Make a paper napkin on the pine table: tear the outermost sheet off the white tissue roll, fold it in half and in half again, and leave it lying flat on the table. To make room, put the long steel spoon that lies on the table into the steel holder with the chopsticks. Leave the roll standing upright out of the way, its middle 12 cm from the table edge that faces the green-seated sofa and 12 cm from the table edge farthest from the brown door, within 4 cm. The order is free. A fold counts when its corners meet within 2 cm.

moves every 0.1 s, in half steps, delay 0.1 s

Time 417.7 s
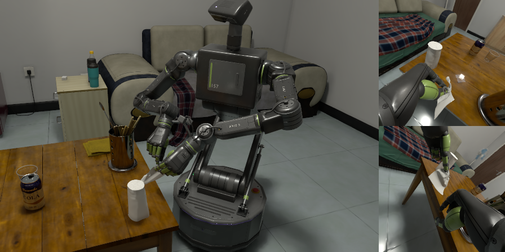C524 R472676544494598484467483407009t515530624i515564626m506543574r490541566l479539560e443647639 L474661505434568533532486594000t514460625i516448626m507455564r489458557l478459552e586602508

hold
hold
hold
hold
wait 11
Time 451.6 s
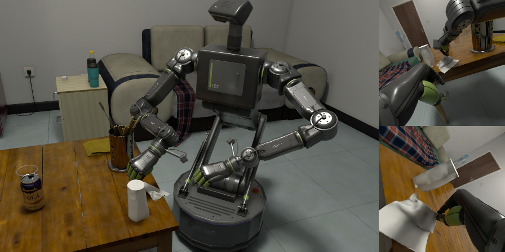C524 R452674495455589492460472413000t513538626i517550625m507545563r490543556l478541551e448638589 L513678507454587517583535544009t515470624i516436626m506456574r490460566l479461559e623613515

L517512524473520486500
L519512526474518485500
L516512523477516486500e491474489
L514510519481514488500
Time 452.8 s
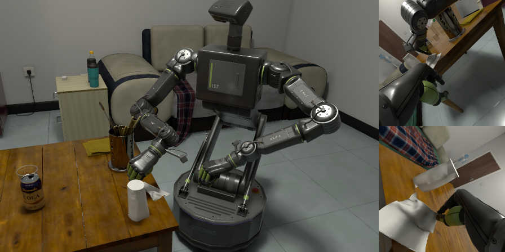C524 R452674495455589492460472413000t513538626i517550625m507545563r490543556l478541551e448639589 L520684514471596496595530512009t515470624i516436626m506456574r490460566l479461559e622606513

Lt504498500i499497500m500500501
Lt527487497i499478501m499498517r500500505l500500501
Lt545469485i502450493m498473544r499491535l500500516
Lt544453469i506434478m497421543r494449554l492478540
Lt520446458i509449474m499402513r493405530l483435536
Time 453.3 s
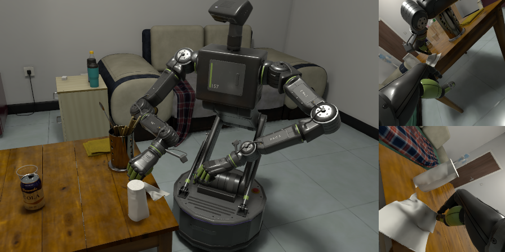C524 R452674495455589492460472413000t513538626i517550625m507545563r490543556l478541551e448639589 L520684514471596496595530512014t553450617i516399624m505443610r489458590l479462570e622606513

Lt496455464i509474482m500421481r494413499l479424511
Lt490474478i506491492r498452482l489442485
Lt494491492i503494494r500486490l497476484
Lt494497500r500492492l501491491
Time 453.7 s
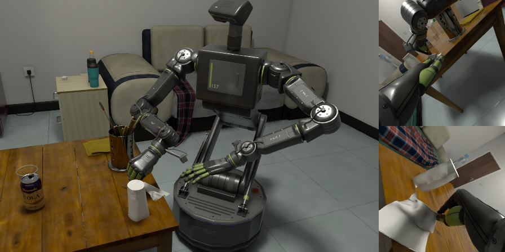C524 R452674495455589492460472413000t513538626i517550625m507545563r490543556l478541551e448639589 L520684514471596496595530512029t560398574i526360601m504348604r483363605l459382591e622606513

L498498504500498500500t496498500r500493493
L491500508500496500500
L479504515498492501500r500498498
L466506521498486501500t501501500
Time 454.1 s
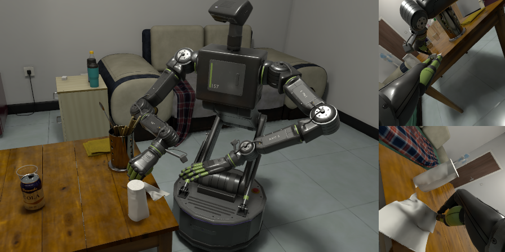C524 R452674495455589492460472413000t513538626i517550625m507545563r490543556l478541551e448639589 L518684515471595495594530514029t556396574i526357597m504347603r483355597l460377585e621607513

L456508527499482503500
L446510534500478504500t499500500e457560510
L440514537498476504500e446562512
L438512533498476504500e440562516
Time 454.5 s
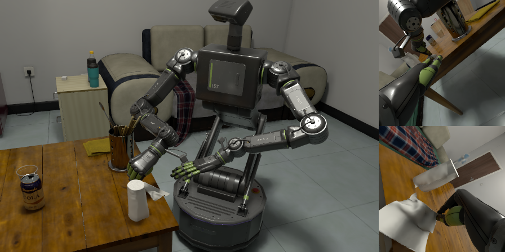C524 R452674495455589492460472413000t513538626i517550625m507545563r490543556l478541551e448638589 L508686521470595491591532528029t556396574i526357597m504347603r483355597l460377585e614617514

L441510527499478503500e441554518
L445508518499482503500e441540515
L449506508499486503500e445530513
L451506500498488501500e448522511
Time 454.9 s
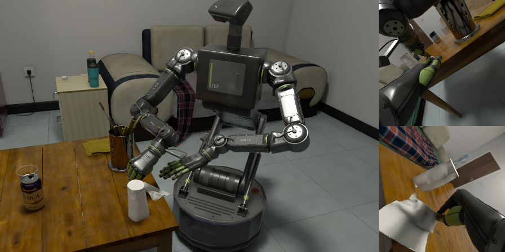C524 R452674495455589492460472413000t513538626i517550625m507545563r490543556l478541551e448638589 L495689526470594486585533541029t555396574i526357597m504347603r483355597l460377585e601628518

L454504493498488501500e450514510
L455504492500490500500
L461506494500492500500
L468508494500494500500
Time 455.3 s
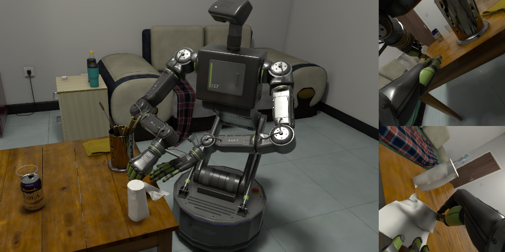C524 R452674495455589492460472413000t513538626i517550625m507545563r490543556l478541551e448638589 L484691525471594483581533548029t555396574i526357597m504347603r483355597l460377585e590632520

L478510495500496500500
L488510496500498500500
L494510499
L499506498500500500500
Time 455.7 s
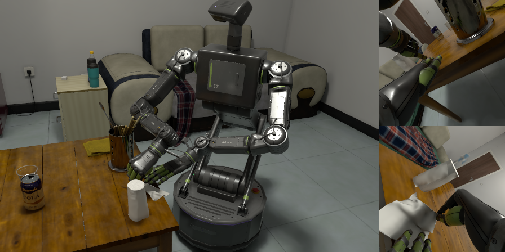C524 R452674495455589492460472413000t513538626i517550625m507545563r490543556l478541551e448638589 L480693524472594482580533550029t555396574i526357597m504347603r483355597l460377585e584634522

L500502500
hold
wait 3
L501500502
L501502502
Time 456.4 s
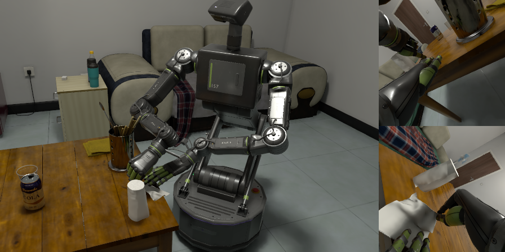C524 R452674495455589492460472413000t513538626i517550625m507545563r490543556l478541551e448638589 L480694524472594483580533550029t555396574i526357597m504347603r483355597l460377585e584635523

L501504502
hold
L501502502
L500502500
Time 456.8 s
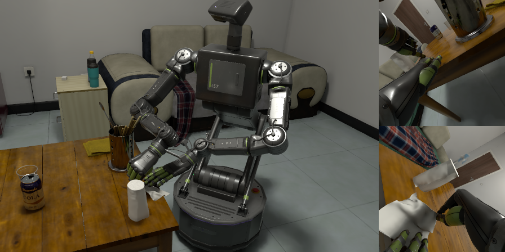C524 R452674495455589492460472413000t513538626i517550625m507545563r490543556l478541551e448638589 L480695524472594483580533550029t555396574i526357597m504347603r483355597l460377585e584635523

L502504499
hold
L501502502
L501502502
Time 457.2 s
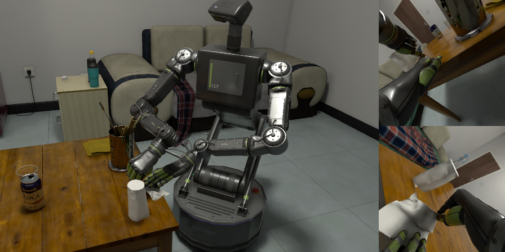C524 R452674495455589492460472413000t513538626i517550625m507545563r490543556l478541551e448638589 L480696523472594483580533550029t555396574i526357597m504347603r483355597l460377585e584636523

L501504502
hold
L500502500m501500500
hold
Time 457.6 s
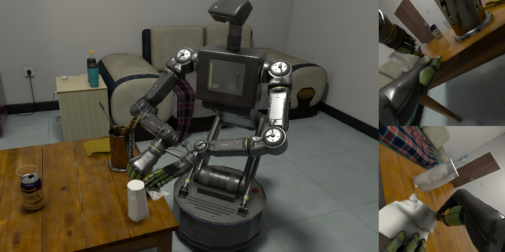C524 R452674495455589492460472413000t513538626i517550625m507545563r490543556l478541551e448638589 L480697524472594482580533550029t555396574i526357597m504346601r483355597l460377585e584636524

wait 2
L503500501m500501502
L503502501501500497500m500502502
L501502502
Lm500503503
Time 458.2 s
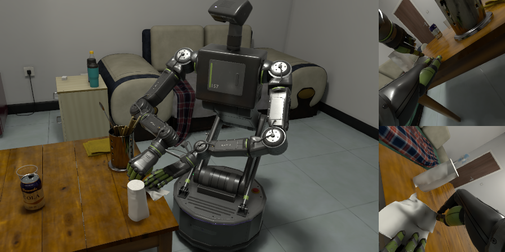C524 R452674495455589492460472413000t513538626i517550625m507545563r490543556l478541551e448638589 L480698524472594482580533550030t555396574i526357597m504345600r483355597l460377585e584636524

Lm500503504
L503504501
Lm500504505
L501502502r499501501
